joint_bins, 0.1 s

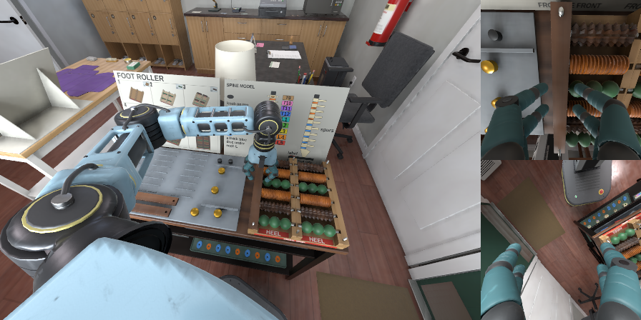R joints 122 84 -91 132 113 -110 -29, 316 -302 263, 0 0 -100, 16 99 0, 112, tips 19 -66 131, 19 66 131, -19 66 131, -19 -66 131. L joints 73 49 -76 110 -100 94 -7, 444 177 84, 0 0 -100, 41 -91 0, 37, tips 19 27 131, 19 -26 131, -19 -27 131, -19 27 131. Torso joints 613. Base. Head 33 49. Camera 118 42 550, 55 36 -75, 55 -84 0

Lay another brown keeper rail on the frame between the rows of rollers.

128 128 128 128 128 128 128 255 128 128 128 128 128 128 128 128 128 128 128 128 128 128 128 128 128 128 128 82 128 128 128 128 128 128 128 128 128 128 128 128 128 128 128 128 128 128
